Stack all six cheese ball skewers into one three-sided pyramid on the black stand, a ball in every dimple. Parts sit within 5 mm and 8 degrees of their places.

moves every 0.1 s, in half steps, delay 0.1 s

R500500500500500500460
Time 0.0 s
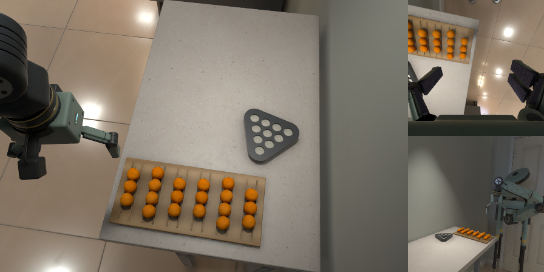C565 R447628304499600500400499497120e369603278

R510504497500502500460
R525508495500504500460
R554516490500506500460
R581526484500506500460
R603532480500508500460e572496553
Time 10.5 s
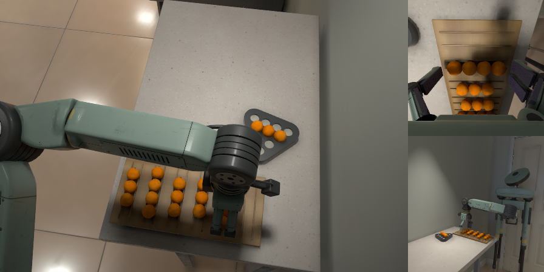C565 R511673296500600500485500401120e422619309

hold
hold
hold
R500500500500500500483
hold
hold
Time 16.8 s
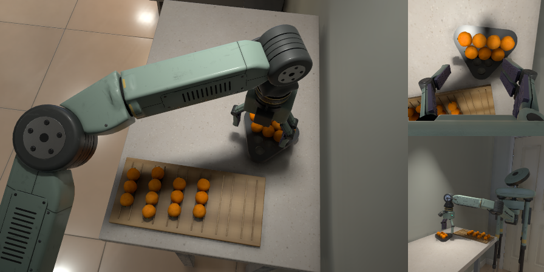C565 R527662330500600501594500466087e438612305

R417484420498484500460e406510513
R417490418498484502466e413506506
R421498420496484502500
R426500425498486502500
R440500442498490502500
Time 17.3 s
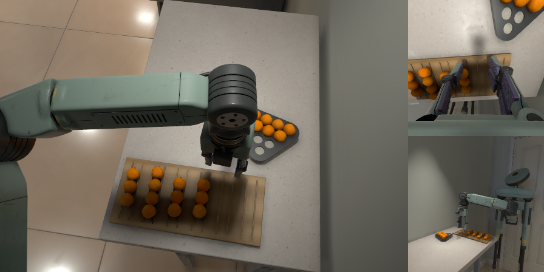C565 R508659311501600501598499479046e418612306

R460500461498492502500
R480500481
hold
R500500498
hold
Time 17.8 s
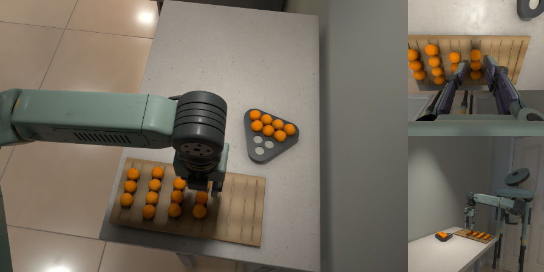C565 R499659302500600501599500485039e409610304

hold
hold
R498514500
R498530500
R498546500
R500550500
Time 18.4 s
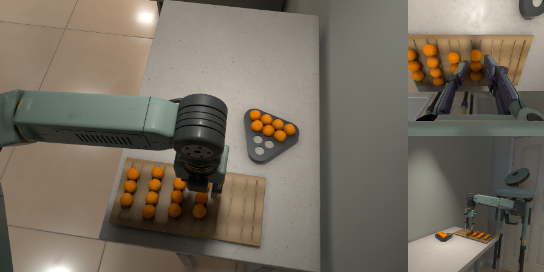C565 R499662302500600500599500485039e409611304

R500540500
R500524500
R500510500
hold
hold
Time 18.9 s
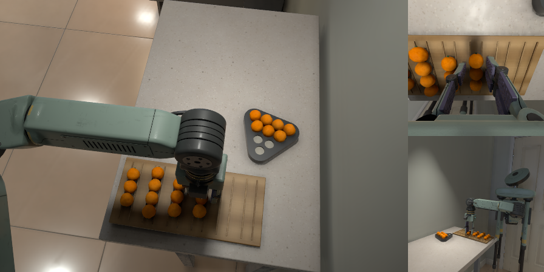C565 R499671302500600500599500485039e409615306

R500500500500500500482
hold
hold
hold
hold
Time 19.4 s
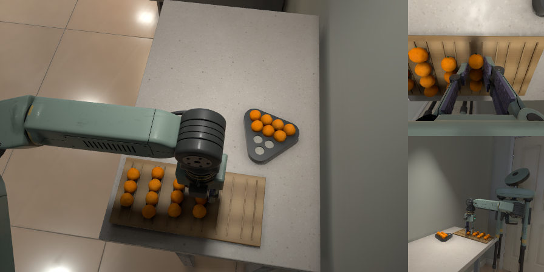C565 R499671302500600500599500485027e409615306

hold
R500500500500500500493
hold
hold
hold
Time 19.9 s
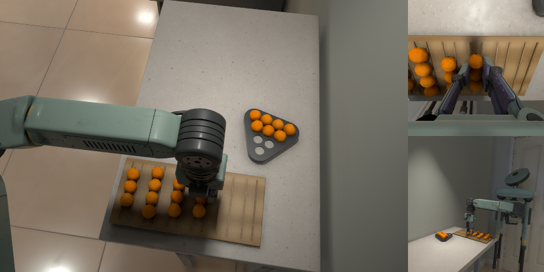C565 R499671302500600500599500485025e409615306

hold
R500484500500496500500e502502502
R503470504500490500500e507508505
R514464516500478500500e519512508
R527470527498470500500e530502506
R536476539500464500500e538490501
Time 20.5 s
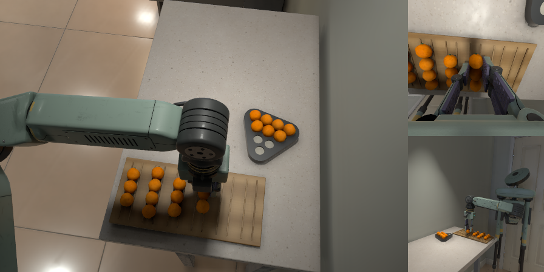C565 R502664305500600500600500498025e412616307

R541482545500460500500
R543486547500460500500
R542488549500458500500
R543488547502460500500
R543486545502460500500
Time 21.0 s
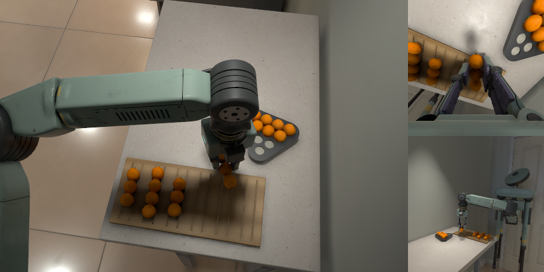C565 R511661316500600499595501531025e421613307

R543488545502460500500
R543488547502458498500
R543488547502460498500
R543486547502460498500
R543488547502460500500
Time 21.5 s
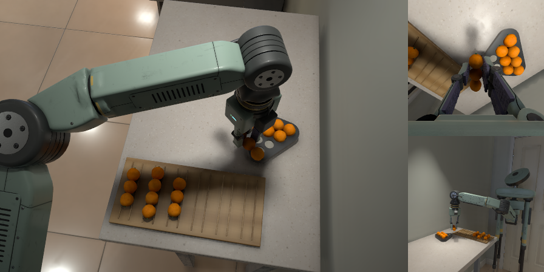C565 R522657328500600499578500563025e435612305

R543486547502458500500
R543488547500460500500
R541488547502462500500
R534490538502468500500
R525492527502476498500
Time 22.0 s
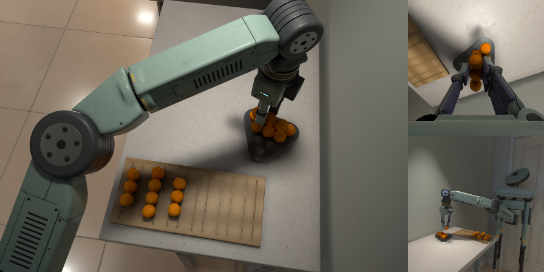C565 R534653341500600499549501587025e456613300

R514498514502488498500
R505500505
hold
hold
R500516502
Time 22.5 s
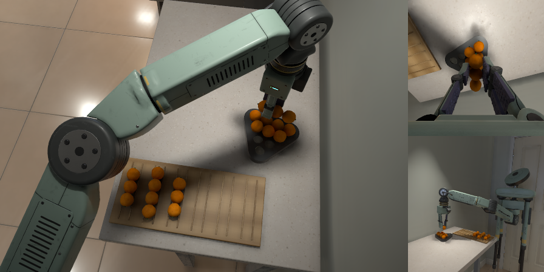C565 R535653343500600500544500590025e459614300

R500532500
R500546500
R500546500
R500534500
R498518500500498500510
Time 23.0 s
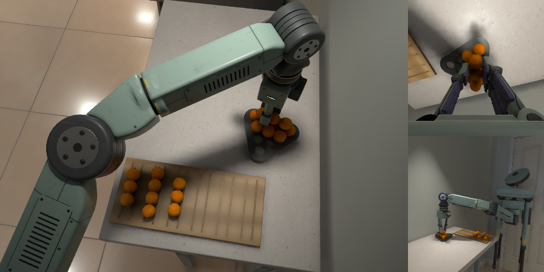C565 R535663343500600500544500590025e456617302

R500506500
hold
hold
hold
hold
R498490498498504500500
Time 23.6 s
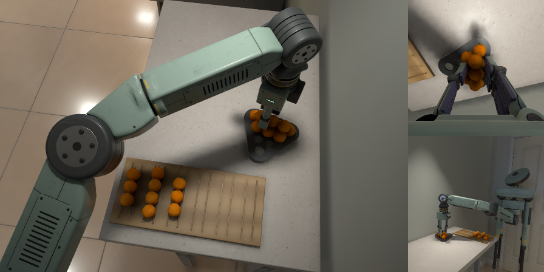C565 R535664343500600500543500590035e456618302

R496480498498508500504
R489470493496516498500
R476468483494524497500
R461476473493530495500
R450486466491536495500
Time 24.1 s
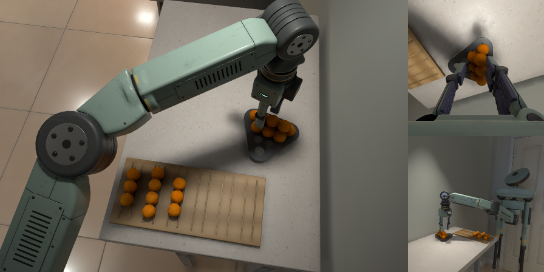C565 R531657339502600496558502582039e450615303

R446492463489538495500
R444492461488538497500
R446494461488538497500
R446494461489538495500
R446496461489538495500
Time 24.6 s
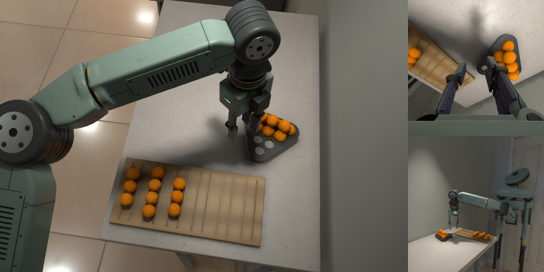C565 R517655329504599486582505557039e432614307

R446498461488538497500
R446502461488538497500
R446506461488538497500
R446510461489538495500
R446510461487540494500e455532509
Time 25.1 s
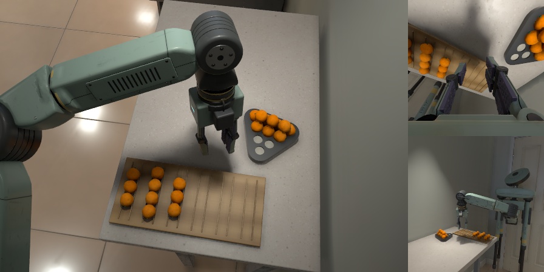C565 R504656320502597478595505529039e420617308

R446512463488538497500
R448512462488538497500e458514499
R450510462488536497500e457498493
R452508466490534497500e461502493
R465506476492526497500e472508497
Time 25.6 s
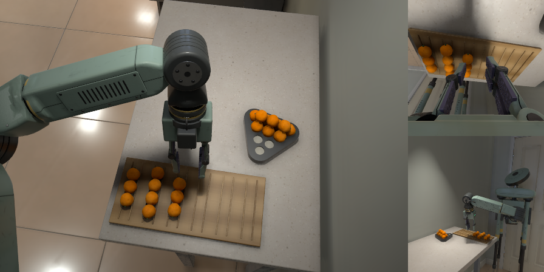C565 R491658310497595469600502496039e408621308

R478506483494518497500
R489502491
hold
R498500500
hold
R500504502
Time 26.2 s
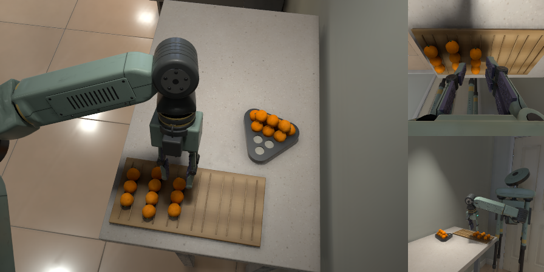C565 R487659307495594466599500485039e404623308

R500514502
R500528500e498500500
R500544500e493490495
R500550502e492498497
R500540502500500500500
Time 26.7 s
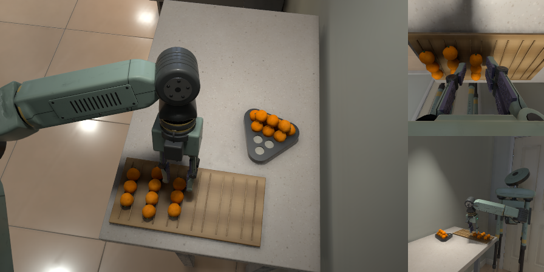C565 R487666307495594466599500485039e403622307

R500524500
hold
hold
R500500500
R500500500500500500481
hold
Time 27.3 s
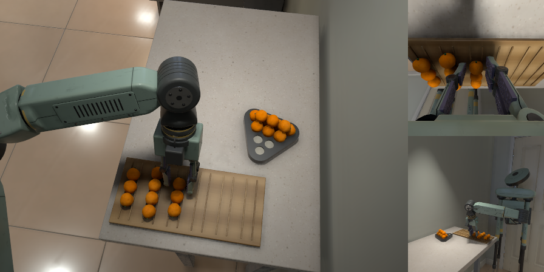C565 R486671307495594466599500485039e402624308

hold
hold
hold
hold
hold
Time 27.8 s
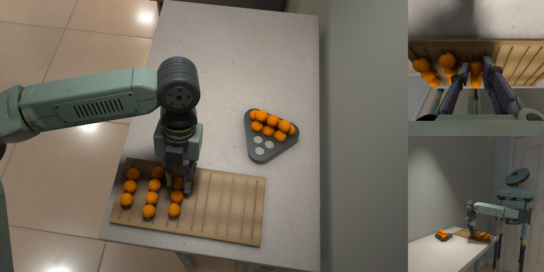C565 R486671307495594466599500485025e402624308

R500500500500500500490
hold
hold
hold
hold
R500490500502502500500
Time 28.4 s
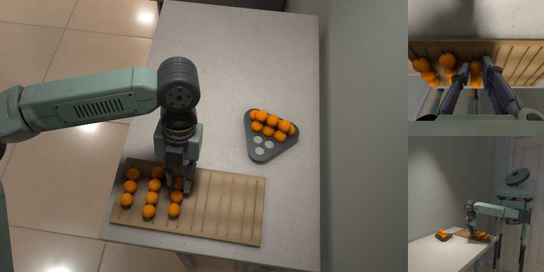C565 R486671307495594466599500485024e402624308

R504480502506502499500
R515466506513504495500
R531462514521506492500
R552464522529510491500
R565470530533510490500
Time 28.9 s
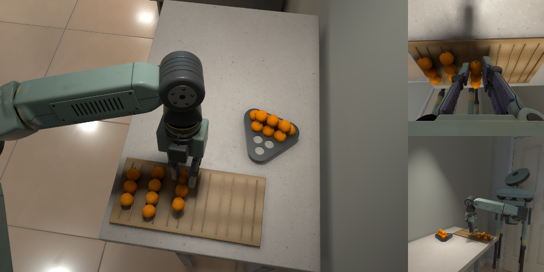C565 R491664309497597477598499481024e404619307

R573476533536510488500
R575476533538510486500
R575478533538512486500e546498505
R574476535536512486500e545506507
R574480535536510488500e545510507
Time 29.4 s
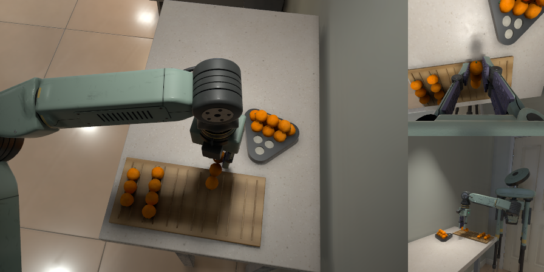C565 R511657319507599511595497469024e418614307

R574478535538510488500e548512506
R575480533538510486500e544508503
R574480535538512486500e538504501
R570480535536512488500e538512503
R567482532534510488500e538518505
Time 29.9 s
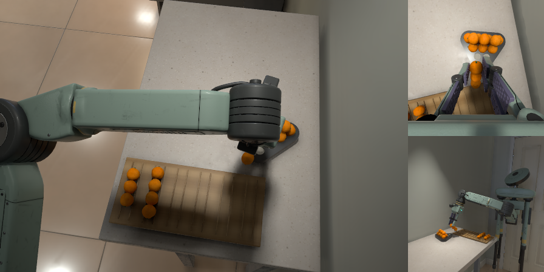C565 R528652327518591538592499460024e428615307

R549488524525506491500
R532492516517504494500
R515496508508504497500
hold
hold
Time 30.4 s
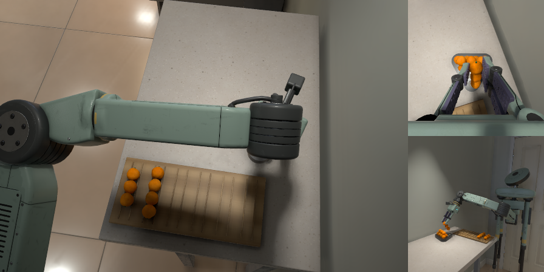C565 R538649331525582551590501456024e434616307

R500500500
R502502502
R503514506
R507528513
R510540517500500498500
R510542519
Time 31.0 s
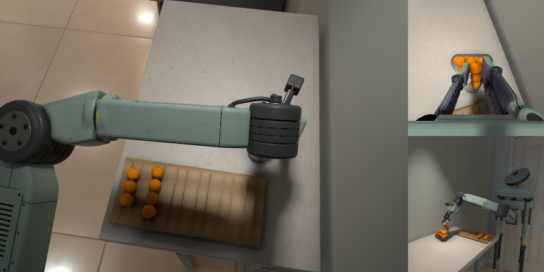C565 R538652333525583551590501456024e435618308

R506532515
R503518506500500500511
R502506502
hold
hold
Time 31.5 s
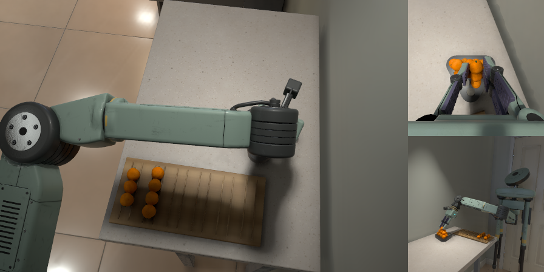C565 R540659336525582551590500456031e435621309

hold
hold
R497490496498498502500
R489480491494498503504
R468474482485496504500
R444476477477492507500
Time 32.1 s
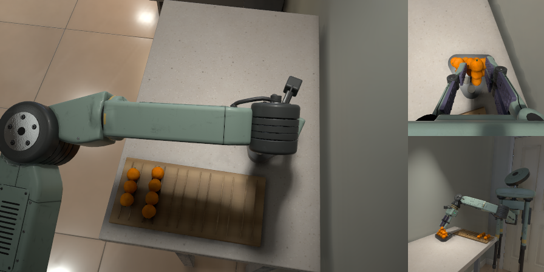C565 R537655334523585547590499457039e434620309

R419488474471490509500
R401500472467490510500
R388508472464490512500
R389510470462490514500
R389510470462488514500e433522502
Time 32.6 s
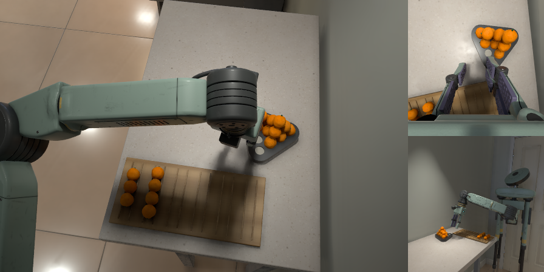C565 R513655326512597523594496466039e418621309

R390510473464488514500e430506494
R390510473464488514500e427496487
R387508470462490514500e422494482
R391510471462490512500e421488474
R388512472462488512500e423494473
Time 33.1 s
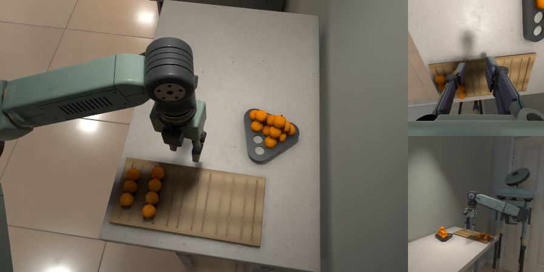C565 R487657320502600495597496475039e403621307

R392510473464490512500e427492469
R396510473466490512500e433488468
R420508480474492511500e451492474
R447506486481494508500
R475504493
